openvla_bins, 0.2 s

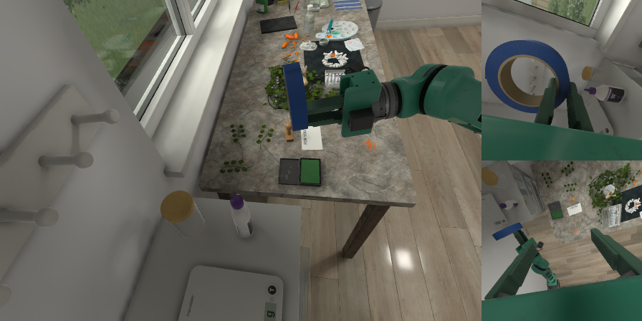R 113 -410 403, 14 59 79, 18 -80 57, 104. L 96 -79 472, -97 15 19, 24 58 78, 19. Base. Camera 1522, -14 -59 -79

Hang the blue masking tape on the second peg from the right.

128 128 128 128 128 128 255 128 128 128 128 128 128 24 134 163 124
